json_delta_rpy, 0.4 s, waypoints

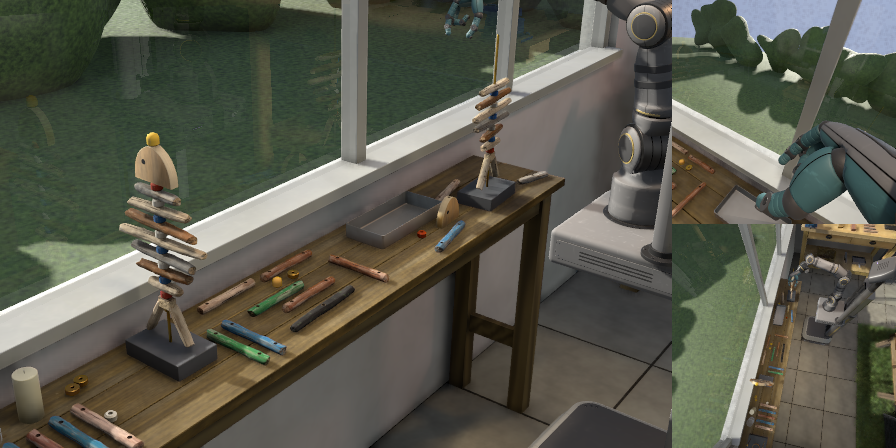R 478 107 482, -5 53 -85, 100 9 0, 24, tips 13 13 105, 13 64 106, 5 37 62. Base. Camera -602 1847 957, 58 -70 -42, -77 -64 0

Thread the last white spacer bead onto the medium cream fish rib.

{"arm": {"position": {"x": -48.0, "y": 94.7, "z": -133.0}, "grip": 0.31, "thumb": {"thumb_x": -0.2, "thumb_y": -0.1, "thumb_z": 0.0}, "index": {"index_x": 0.0, "index_y": -0.2, "index_z": 0.0}, "middle": {"middle_x": 0.0, "middle_y": 0.0, "middle_z": 0.1}}, "base": {"forward": 0.0, "left": 0.1, "turn_left": 0.0}}
